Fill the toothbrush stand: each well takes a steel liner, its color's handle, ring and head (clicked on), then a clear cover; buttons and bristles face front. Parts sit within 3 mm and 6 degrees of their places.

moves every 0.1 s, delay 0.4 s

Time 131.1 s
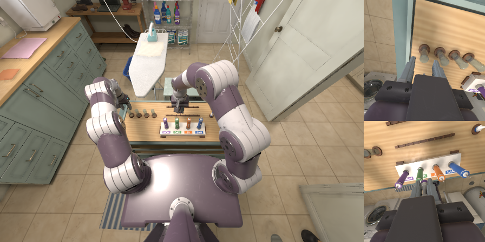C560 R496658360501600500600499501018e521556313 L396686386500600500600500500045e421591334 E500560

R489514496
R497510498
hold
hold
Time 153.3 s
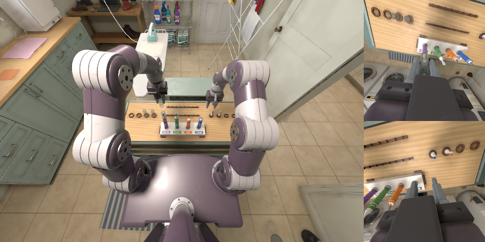C560 R551667376499600499600501501039e548561325 L472636363500600500600500500025e460544305 E500560

R527532509 L511512494
R515528505 L503509497
R505520502
R500510499
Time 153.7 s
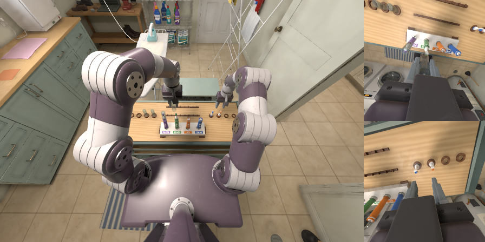C560 R570677383499600499600501501039e558573332 L489636356500600500600500500025e467543301 E500560

hold
hold
hold
hold
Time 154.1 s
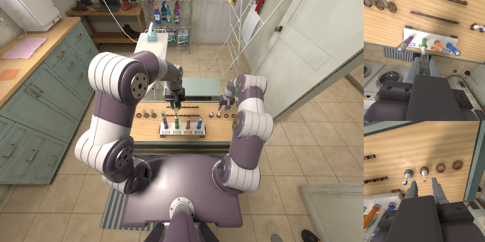C560 R576688385499600499600501501039e563583336 L491640355500600500600500500025e468544302 E500560

hold
R498499499 L498499499
hold
hold
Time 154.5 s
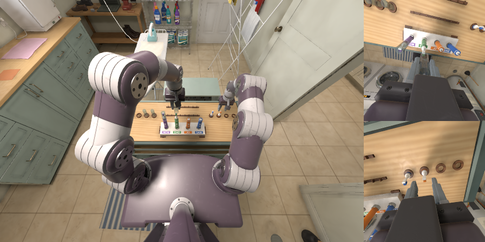C560 R576689385500600500600500501039e564584336 L491639355500600500600500500025e468544302 E500560

hold
R499499499 L498503498
L497507497
L498510498
L499512498
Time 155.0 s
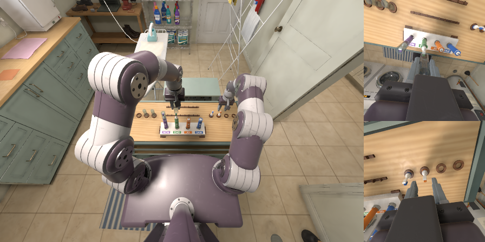C560 R576689385500600500600500501039e563584336 L491639355500600500600500500025e468544302 E500560

L499516499
L499519499
L499518500
L499516500
